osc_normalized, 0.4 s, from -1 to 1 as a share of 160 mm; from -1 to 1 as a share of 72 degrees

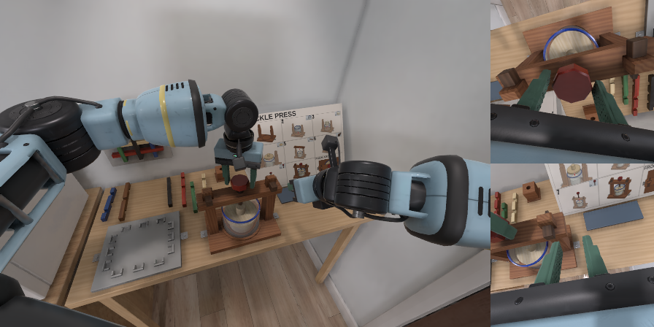R 531 -37 229, 63 34 -70, 48 -88 0, 30. L 530 118 210, 0 0 -100, -3 100 0, 60. Base. Camera 158 19 593, 75 17 -64, 22 -98 0

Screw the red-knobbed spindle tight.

[0.000, 0.000, 0.000, 0.000, 0.000, 0.000, 0.46, 0.001, -0.002, 0.006, 0.002, 0.001, 0.666, -0.08, 0.000, 0.000, 0.000]
